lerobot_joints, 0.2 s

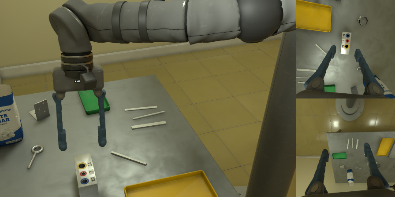R joints 106 38 -87 121 -111 116 -139, 400 -115 305, 0 0 -100, -8 100 0, 124. L joints 84 3 -92 39 107 -106 154, 712 113 112, 10 24 -97, 99 -15 6, 68. Camera 786 691 588, -31 -78 -55, -93 37 0
{"right_j1.pos": 105.7, "right_j2.pos": 37.8, "right_j3.pos": -87.1, "right_j4.pos": 121.1, "right_j5.pos": -111.4, "right_j6.pos": 115.8, "right_j7.pos": -138.7, "right_grip.pos": 100, "left_j1.pos": 83.5, "left_j2.pos": 2.6, "left_j3.pos": -92.5, "left_j4.pos": 39.3, "left_j5.pos": 106.9, "left_j6.pos": -105.7, "left_j7.pos": 153.5, "left_grip.pos": 54}

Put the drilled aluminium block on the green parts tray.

{"right_j1.pos": 105.6, "right_j2.pos": 37.8, "right_j3.pos": -87.0, "right_j4.pos": 121.1, "right_j5.pos": -111.4, "right_j6.pos": 115.7, "right_j7.pos": -138.6, "right_grip.pos": 100, "left_j1.pos": 81.5, "left_j2.pos": 0.3, "left_j3.pos": -93.1, "left_j4.pos": 35.1, "left_j5.pos": 104.0, "left_j6.pos": -102.2, "left_j7.pos": 154.1, "left_grip.pos": 54}
